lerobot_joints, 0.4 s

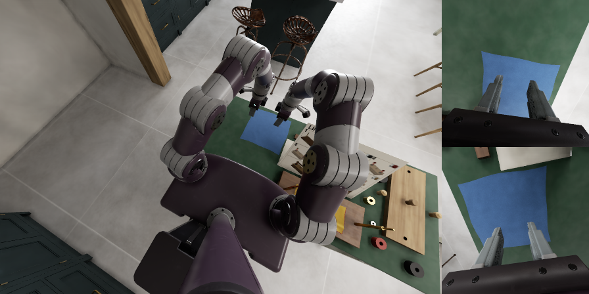R joints -16 46 16 80 0 39 -75, 509 -61 166, -1 0 -100, -100 -1 1, 44. L joints -13 44 18 81 0 37 -77, 506 83 166, 0 0 -100, 100 0 0, 44. Torso joints 806. Base. Camera -6 25 855, 32 16 -93, 45 -89 0
{"right_j1.pos": -16.0, "right_j2.pos": 46.4, "right_j3.pos": 15.6, "right_j4.pos": 79.6, "right_j5.pos": 0.1, "right_j6.pos": 38.9, "right_j7.pos": -74.6, "right_grip.pos": 47, "left_j1.pos": -13.4, "left_j2.pos": 43.8, "left_j3.pos": 18.2, "left_j4.pos": 81.1, "left_j5.pos": 0.0, "left_j6.pos": 36.9, "left_j7.pos": -76.5, "left_grip.pos": 47, "t1.pos": 805.5, "forward.pos": 0.0, "left.pos": 0.0, "turn_left.pos": 0.0}

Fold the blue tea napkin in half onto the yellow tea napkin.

{"right_j1.pos": -14.3, "right_j2.pos": 57.4, "right_j3.pos": 15.5, "right_j4.pos": 71.0, "right_j5.pos": 0.0, "right_j6.pos": 36.2, "right_j7.pos": -76.1, "right_grip.pos": 47, "left_j1.pos": -14.1, "left_j2.pos": 55.7, "left_j3.pos": 17.6, "left_j4.pos": 71.5, "left_j5.pos": -0.1, "left_j6.pos": 34.8, "left_j7.pos": -75.7, "left_grip.pos": 47, "t1.pos": 805.5, "forward.pos": 0.0, "left.pos": 0.0, "turn_left.pos": 0.0}
